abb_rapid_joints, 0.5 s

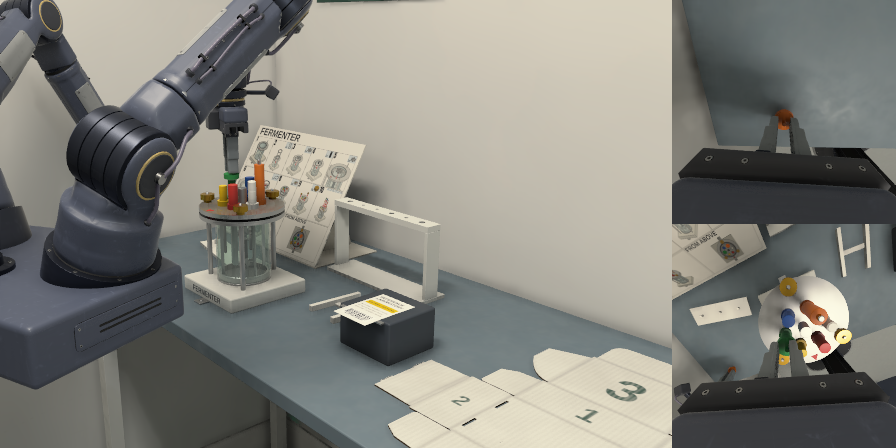R joints -2 51 38 82 -48 74 91, 508 -29 1015, 1 0 -100, -62 -78 -1, 14. L joints 7 54 -10 93 -23 31 -17, 490 283 801, 0 0 -100, -40 -92 0, 16. Torso joints 568. Base. Camera -600 -899 1290, 84 47 -27, 49 -87 0
T_ROB_R: MoveAbsJ [-1.5,50.7,37.9,82.0,-48.2,73.9,91.0], vmax, fine, tool0;
T_ROB_R: g_MoveTo 14.2;
T_ROB_L: MoveAbsJ [7.3,54.1,-9.8,93.4,-23.1,30.5,-16.7], vmax, fine, tool0;
T_ROB_L: g_MoveTo 15.7;
Set_torso [568.3];
Set_base [0.0,0.0,0.0];

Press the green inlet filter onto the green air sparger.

T_ROB_R: MoveAbsJ [0.0,44.5,39.7,82.3,-44.5,78.8,87.9], vmax, fine, tool0;
T_ROB_R: g_MoveTo 14.4;
T_ROB_L: g_MoveTo 1.1;
Set_torso [567.2];
